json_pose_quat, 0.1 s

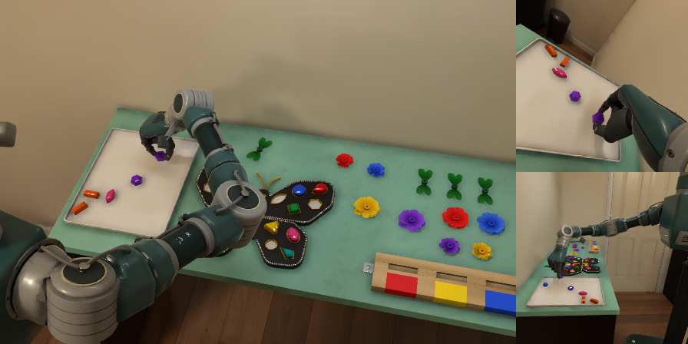R 587 91 837, 1 4 -100, -2 100 4, 11, tips 15 29 124, 16 64 125, 7 45 63, -10 42 56, -22 42 51. Base. Camera -218 -618 1967, 57 31 -76, 44 -90 -4
{"arm": {"position": [0.587, 0.091, 0.837], "rotation": [0.006, -0.008, 1.000, 0.018], "gripper": 0.011, "thumb": [0.015, 0.029, 0.124], "index": [0.016, 0.064, 0.125], "middle": [0.007, 0.045, 0.063], "ring": [-0.010, 0.042, 0.056], "little": [-0.022, 0.042, 0.051]}, "base": [0.000, 0.000, 0.000]}

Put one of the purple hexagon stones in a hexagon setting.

{"arm": {"position": [0.583, 0.042, 0.837], "rotation": [0.000, -0.082, 0.996, 0.018], "gripper": 0.000, "thumb": [0.016, 0.040, 0.121], "index": [0.017, 0.053, 0.122], "middle": [0.007, 0.045, 0.062], "ring": [-0.011, 0.042, 0.057], "little": [-0.021, 0.041, 0.052]}}
